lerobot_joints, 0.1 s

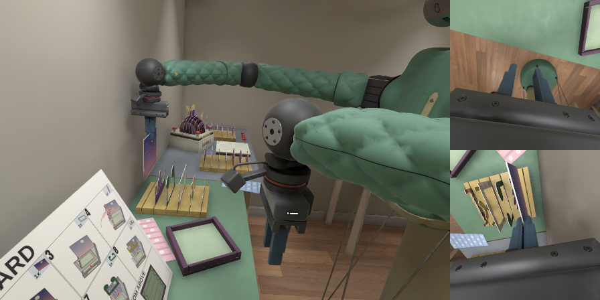R joints 93 35 -92 85 -88 89 -39, 897 -160 252, 1 0 -100, 100 -1 1, 1. L joints 99 71 -101 131 -90 86 -120, 577 333 226, 0 0 -100, 0 -100 0, 31. Torso joints 718. Camera 694 681 519, -6 -94 -33, -100 3 8
{"right_j1.pos": 92.6, "right_j2.pos": 35.0, "right_j3.pos": -91.8, "right_j4.pos": 85.0, "right_j5.pos": -88.3, "right_j6.pos": 89.1, "right_j7.pos": -39.2, "right_grip.pos": 1, "left_j1.pos": 98.8, "left_j2.pos": 70.8, "left_j3.pos": -100.9, "left_j4.pos": 130.6, "left_j5.pos": -89.8, "left_j6.pos": 86.1, "left_j7.pos": -120.4, "left_grip.pos": 28, "t1.pos": 717.6}

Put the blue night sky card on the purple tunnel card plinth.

{"right_j1.pos": 94.0, "right_j2.pos": 33.7, "right_j3.pos": -91.4, "right_j4.pos": 87.2, "right_j5.pos": -86.9, "right_j6.pos": 90.0, "right_j7.pos": -38.9, "right_grip.pos": 0, "left_j1.pos": 99.1, "left_j2.pos": 70.8, "left_j3.pos": -100.7, "left_j4.pos": 130.6, "left_j5.pos": -89.4, "left_j6.pos": 86.4, "left_j7.pos": -120.4, "left_grip.pos": 28, "t1.pos": 712.2}
